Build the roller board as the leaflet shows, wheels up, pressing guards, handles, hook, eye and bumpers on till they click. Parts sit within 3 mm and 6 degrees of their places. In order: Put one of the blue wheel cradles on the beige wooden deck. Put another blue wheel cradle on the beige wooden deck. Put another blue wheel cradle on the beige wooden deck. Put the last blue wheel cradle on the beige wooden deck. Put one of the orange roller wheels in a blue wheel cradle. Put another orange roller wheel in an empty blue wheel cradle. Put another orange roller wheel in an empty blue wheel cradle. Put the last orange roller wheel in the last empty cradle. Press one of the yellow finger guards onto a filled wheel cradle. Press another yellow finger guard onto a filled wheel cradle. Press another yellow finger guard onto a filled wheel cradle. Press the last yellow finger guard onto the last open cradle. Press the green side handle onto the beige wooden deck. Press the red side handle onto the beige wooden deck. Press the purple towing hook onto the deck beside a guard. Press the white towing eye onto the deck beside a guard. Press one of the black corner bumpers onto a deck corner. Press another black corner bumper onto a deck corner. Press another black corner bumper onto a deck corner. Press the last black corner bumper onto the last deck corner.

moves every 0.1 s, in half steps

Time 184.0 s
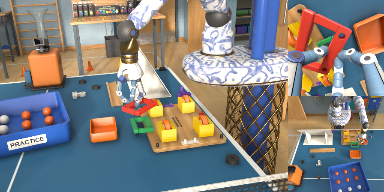C522 R488599496499600500428499569012t500476646i508507643m498508645e544491533

Rt501537475m527469465 B451519500
B449520501
B449520501
B450519501
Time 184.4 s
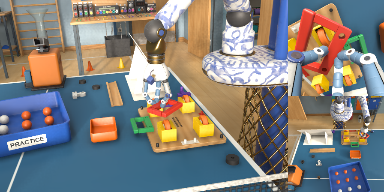C522 R508599491499600500428499569012t500476646i508507643m498508645e567491528

B452518500
Rt501538475m526468466 B454517500
B458516501
B463514501
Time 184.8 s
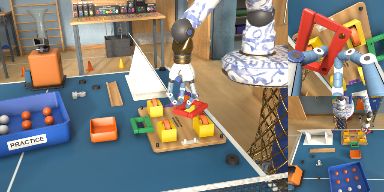C522 R531599486499600500428499569012t500476646i508507643m498507645e588491524

B468512500
R498500501499500498500 B474510500
B481508500
Rt501538475m525468467 B489505500
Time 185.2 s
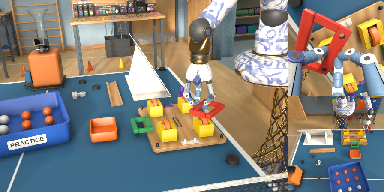C522 R544599484500600500428500569012t500476646i508507643m498507645e599491522

Rt501538474 B495502500
hold
hold
hold
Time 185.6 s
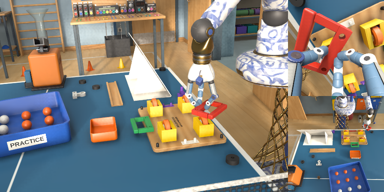C522 R545599484500600500428500569012t500476646i507507642m497507645e601491522

hold
R508506526500486500500t501538474m525467468
R516512555500470500500t501538474m524467468
R523516576499452498500t501538474
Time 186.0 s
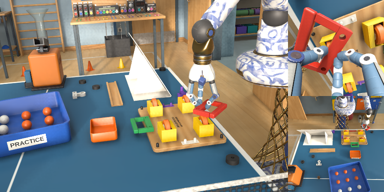C522 R546600489500600500421500561012t500476646i507507642m497507645e601488524

R528520590499436498500t501539474
R527524593500428500500t501539474i471480469
R526526591502428499500t501539474
R527536588502430499500t501539474
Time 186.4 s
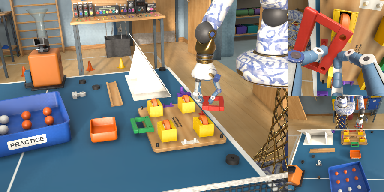C522 R551606508499600500401499516011t500476646i506507642m496507646e597481535

R526548584501436497500t501539473m524468468
R519550560501458497500t501539474
R511546534502480499500t501539474
R505528514500492500500t501539474m524467469
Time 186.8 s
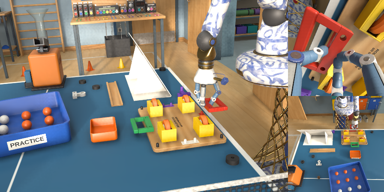C522 R555616522500600500401500484012t500476646i506507642m496507646e590482541

R502508503500498500500t501539474
R500500500t501539474
Rt501539473i472480470
R497502499t501539474m527468467
